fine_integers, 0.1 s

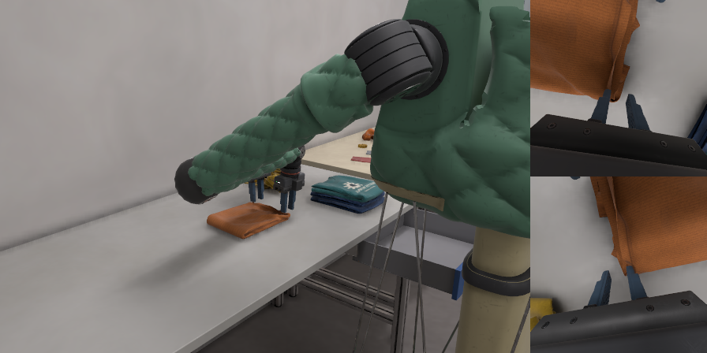R 771 -183 841, -7 1 -100, 7 100 0, 28. L 624 -174 841, 7 0 -100, -6 -100 0, 28. Base. Camera -353 1113 1473, 61 -73 -31, -77 -64 0
77069,-18296,84094,-1111,-30700,-60,2835,62354,-17390,84084,-31375,955,-1110,2815,0,0,0

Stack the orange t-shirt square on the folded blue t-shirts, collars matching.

77025,-19239,84318,-1117,-30695,-66,2835,62305,-18327,84424,-31417,963,-1081,2815,4,12,7
